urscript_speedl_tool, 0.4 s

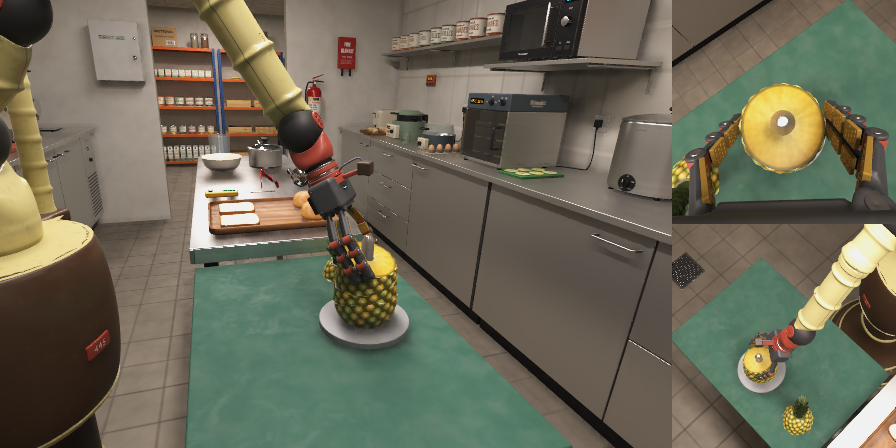R 71 316 689, 48 86 -16, -32 0 -95, 106. Camera 1299, 1 33 94, 100 -2 0

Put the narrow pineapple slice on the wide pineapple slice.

speedl(in_tool([0.000, -0.002, 0.007, -0.02, 0.01, -0.01]), a=5)
rq_move(1)
